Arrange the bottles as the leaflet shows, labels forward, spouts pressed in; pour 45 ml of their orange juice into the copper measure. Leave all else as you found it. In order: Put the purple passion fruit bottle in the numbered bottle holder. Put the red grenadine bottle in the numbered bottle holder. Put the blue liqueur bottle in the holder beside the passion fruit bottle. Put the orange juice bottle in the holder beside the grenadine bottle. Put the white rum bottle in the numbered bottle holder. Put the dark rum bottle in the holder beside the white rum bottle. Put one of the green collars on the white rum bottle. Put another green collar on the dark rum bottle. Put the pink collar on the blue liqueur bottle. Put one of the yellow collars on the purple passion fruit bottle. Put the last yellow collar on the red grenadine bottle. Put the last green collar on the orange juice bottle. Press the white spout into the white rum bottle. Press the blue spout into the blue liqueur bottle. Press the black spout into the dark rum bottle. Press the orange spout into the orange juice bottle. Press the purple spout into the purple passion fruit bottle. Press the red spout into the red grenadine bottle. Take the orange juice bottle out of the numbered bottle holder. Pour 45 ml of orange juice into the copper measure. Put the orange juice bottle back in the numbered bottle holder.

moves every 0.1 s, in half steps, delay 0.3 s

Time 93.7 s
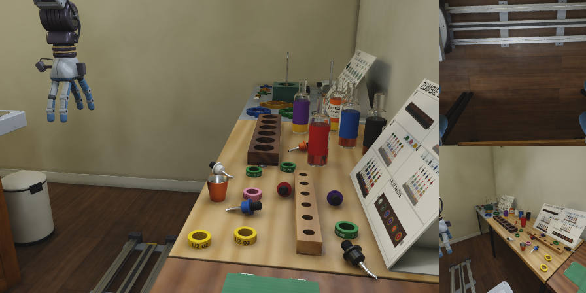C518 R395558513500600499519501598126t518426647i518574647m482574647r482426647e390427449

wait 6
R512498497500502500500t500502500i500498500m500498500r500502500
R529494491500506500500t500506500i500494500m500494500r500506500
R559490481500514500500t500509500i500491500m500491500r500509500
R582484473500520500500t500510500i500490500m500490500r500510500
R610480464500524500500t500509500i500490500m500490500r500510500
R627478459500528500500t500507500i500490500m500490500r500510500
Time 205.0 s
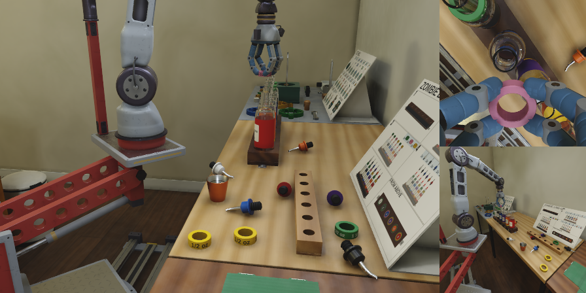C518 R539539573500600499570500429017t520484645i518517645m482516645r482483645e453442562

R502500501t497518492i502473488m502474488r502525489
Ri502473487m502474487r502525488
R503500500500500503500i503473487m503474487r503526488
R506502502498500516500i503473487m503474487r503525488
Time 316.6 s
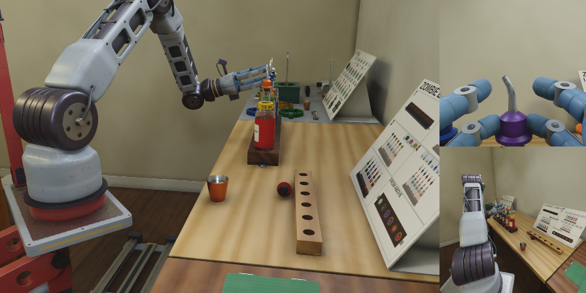C518 R536539558594470483482501402037t518474646i518526647m482519644r482482644e452481520

R436502500518498503500t500497500i500503500m500499500r500499500
R437506478546498509500t500494501i500506500m500505501r500493501
R449510458572502513500t500492500i500509500m500511501r500488501
R460514446587508514500t500494500m500513501r500487501
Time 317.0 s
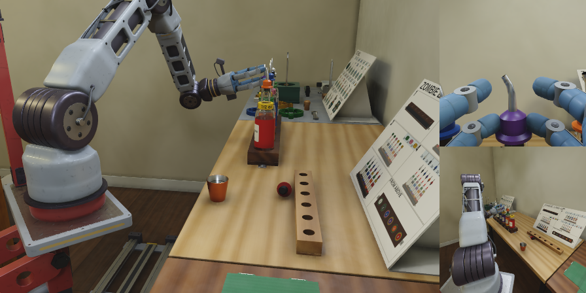C518 R531539559594471483483502402037t518474646i518526647m482519645r482481645e447480520

R466512441592514510500i500504500m500511501r500490501
R468512439592520506500m500507501
R470512439592526500500
R475514440590530496500m500502500
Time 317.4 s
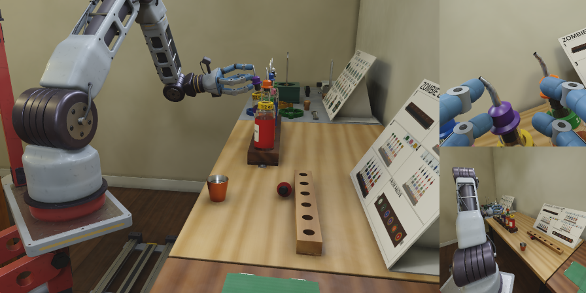C518 R521542550595490471479548415054t518465647i518535647m482530646r482469646e440471515

R479514440589534493500
R484516441586536491500
R487518443585540488500
R490518443585544485500
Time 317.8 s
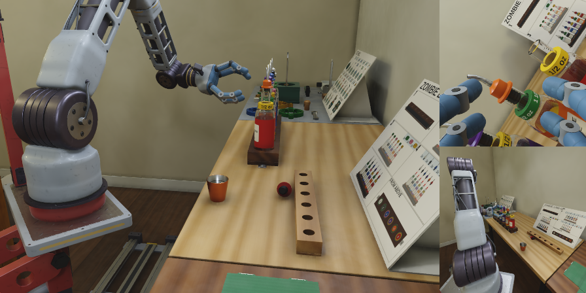C518 R515545537589513457469588464055t518465647i518535647m482535647r482465647e437463507

R492518442583548484500
R497520443579550483500
R500520446577552482500
R500520446576556481500
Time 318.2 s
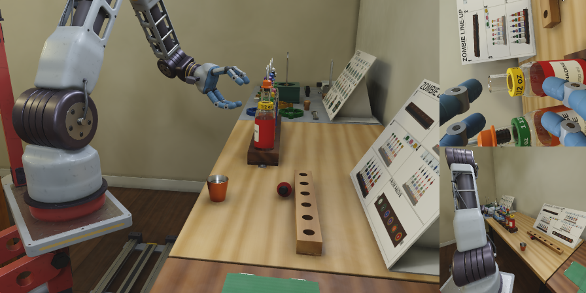C518 R512549525578535448477593529055t518465647i518535647m482535646r482465647e437458498

R501520444573560481500
R503522445567564482500
R503522445563568482500
R504520446560572479500
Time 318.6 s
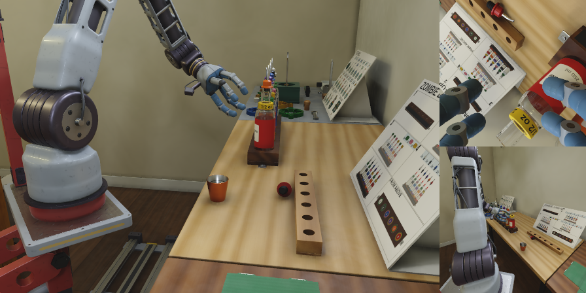C518 R512554514564555446508565576055t518465647i518535647m482535646r482465647e438453488

R508520444557574480500
R510520445554576480500
R512520447550578479500
R513520448548580478500
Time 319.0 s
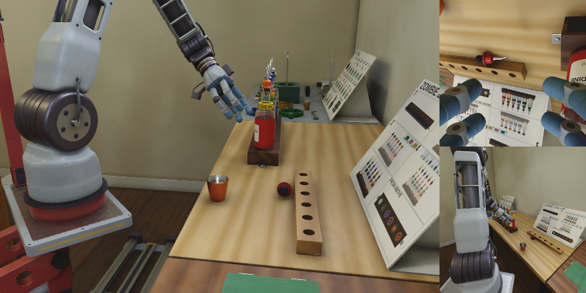C518 R512559502547571448554524581055t518465647i518535647m482535646r482465647e440450480

R518520449545582479500
R518518449543582479500
R522520449540584479500
R522518449537586480500
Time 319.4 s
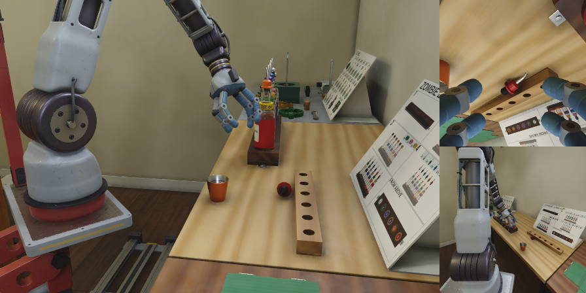C518 R514564492531583454590490542055t518465647i518535647m482535646r482465647e443448472

R525520449536586482500
R524518450533586482500
R528518451532588484500
R530518452532588486500
